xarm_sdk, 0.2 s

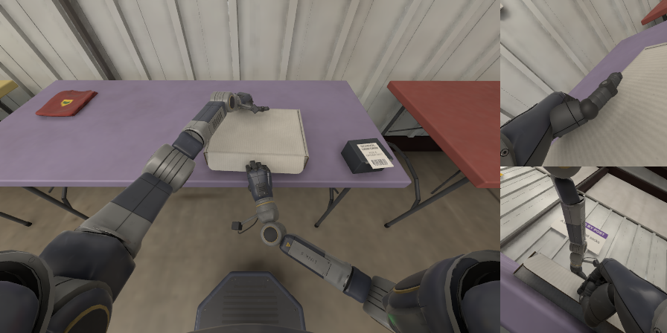R 497 6 49, 90 24 -37, 36 10 93, 0, tips 21 44 80, 17 49 125, 6 43 74, -10 40 66, -22 39 60. L 808 12 59, 32 -12 -94, -87 34 -34, 4, tips 113 -47 53, 23 -68 126, 4 -62 124, -10 -40 60, -21 -40 54. Base. Camera 109 -1 560, 61 0 -79, 0 -100 0
right.set_servo_cartesian([497.4, 5.9, 49.4, 111.8, 0.3, 105.2])
right.set_gripper_position(0)
right.move_thumb(21.2, 44.2, 80.4)
right.move_index(17.1, 48.5, 124.7)
right.move_middle(6.1, 43.5, 74.1)
right.move_ring(-9.8, 39.9, 66.2)
right.move_little(-22.4, 38.6, 59.9)
left.set_servo_cartesian([807.9, 12.2, 59.1, -160.0, 0.0, -111.5])
left.set_gripper_position(32)
left.move_thumb(113.1, -46.5, 53.5)
left.move_index(22.7, -67.8, 126.0)
left.move_middle(3.7, -62.4, 124.1)
left.move_ring(-9.7, -40.2, 59.8)
left.move_little(-21.0, -39.5, 54.3)
base.move(0.0, 0.0, 0.0)

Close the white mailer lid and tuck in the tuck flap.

right.set_servo_cartesian([501.3, 3.6, 48.0, 112.2, 0.2, 104.8])
right.move_thumb(21.2, 43.8, 80.3)
right.move_index(14.1, 60.5, 126.7)
right.move_middle(6.1, 43.3, 74.1)
right.move_ring(-9.7, 39.7, 66.2)
right.move_little(-22.4, 38.6, 59.8)
left.set_servo_cartesian([805.0, 10.7, 57.6, -160.3, 0.1, -111.9])
left.set_gripper_position(0)
left.move_thumb(113.8, -45.7, 52.8)
left.move_index(18.7, -57.3, 122.5)
left.move_middle(2.2, -56.0, 122.6)
left.move_ring(-9.8, -40.2, 59.7)
left.move_little(-20.5, -39.5, 54.7)
base.move(0.1, -0.1, 0.0)
